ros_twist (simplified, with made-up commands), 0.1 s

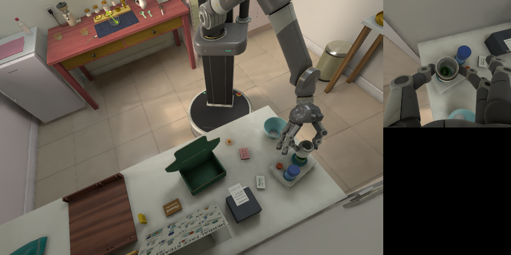R 658 454 168, 68 17 -72, 24 -97 1, 47, tips 0 -37 175, 30 95 176, 0 33 178, -30 95 176. Base. Camera 1082 171 951, -50 -23 -84, -19 97 -15

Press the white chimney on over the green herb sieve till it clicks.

twist: {linear: {x: 0.009, y: 0.018, z: -0.063}, angular: {x: 0.00, y: 0.00, z: 0.00}}
gripper: {position: 0.032}
thumb: {thumb_x: 0.000, thumb_y: 0.000, thumb_z: 0.000}
index: {index_x: 0.000, index_y: 0.000, index_z: 0.000}
middle: {middle_x: 0.000, middle_y: 0.000, middle_z: 0.000}
ring: {ring_x: 0.000, ring_y: 0.000, ring_z: 0.000}
cmd_vel: {linear: {x: 0.000, y: 0.000}, angular: {z: 0.00}}
